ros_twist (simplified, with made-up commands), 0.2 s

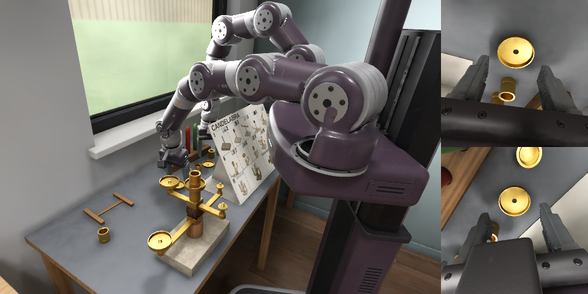R 357 -364 63, 0 0 -100, -93 -36 0, 68. L 446 -189 46, -7 -20 -98, 95 -32 0, 68. Base. Camera 216 614 582, 8 -89 -44, -99 -12 5

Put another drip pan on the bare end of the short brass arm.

right_twist: {linear: {x: 0.000, y: 0.000, z: 0.000}, angular: {x: 0.00, y: 0.00, z: 0.00}}
right_gripper: {position: 0.068}
left_twist: {linear: {x: 0.004, y: 0.002, z: -0.088}, angular: {x: 0.00, y: 0.00, z: 0.00}}
left_gripper: {position: 0.068}
cmd_vel: {linear: {x: 0.000, y: 0.000}, angular: {z: 0.00}}
